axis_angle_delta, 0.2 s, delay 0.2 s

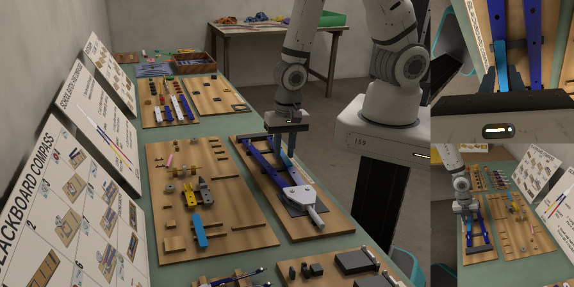R 296 -213 36, 0 0 -100, 67 -74 0, 26. Base. Camera 1147 132 511, -74 -50 -44, -55 83 -1

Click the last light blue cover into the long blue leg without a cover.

position: 0.7 0.0 1.7; rotation: -0.12 0.47 -0.87 0.1
base: 0.0 0.0 0.0
